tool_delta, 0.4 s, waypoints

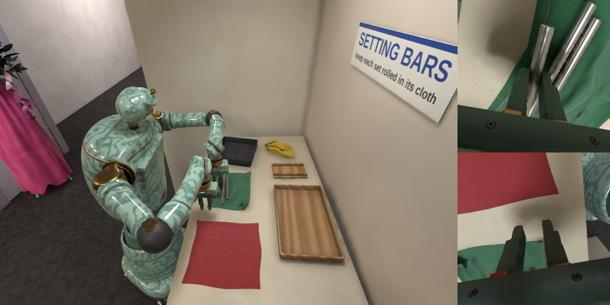R -135 719 648, -1 100 0, -100 -1 10, 23. L -95 742 814, -1 100 0, 99 1 13, 14. Base. Camera 786, -3 57 82, 100 5 0

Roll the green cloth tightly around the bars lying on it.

R499500500500501500500 L493544492500500516495 B500500500
